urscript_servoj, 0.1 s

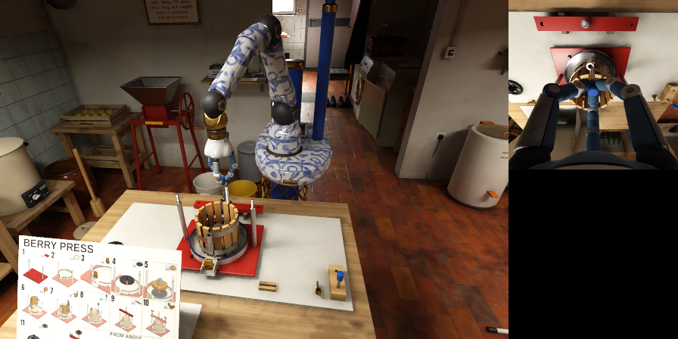R joints 29 16 2 111 1 52 -88, 427 -183 1040, 3 2 -100, 50 86 3, 11, tips 0 -13 146, 11 7 146, -13 7 146. Torso joints 580. Base. Camera 1187 55 1545, -84 -14 -52, -15 99 -3
servoj([0.5059, 0.2718, 0.0302, 1.9395, 0.0228, 0.9155, -1.5321])
rq_move(235)
set_thumb([0.000, -0.013, 0.146])
set_index([0.011, 0.007, 0.146])
set_middle([-0.013, 0.007, 0.146])
set_torso([0.580])
set_base([0.000, 0.000, 0.0000])

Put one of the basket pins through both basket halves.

servoj([0.5190, 0.2780, 0.0280, 1.9391, 0.0310, 0.9074, -1.5528])
rq_move(254)
set_thumb([0.000, 0.006, 0.135])
set_index([-0.013, -0.008, 0.128])
set_middle([0.012, -0.006, 0.129])
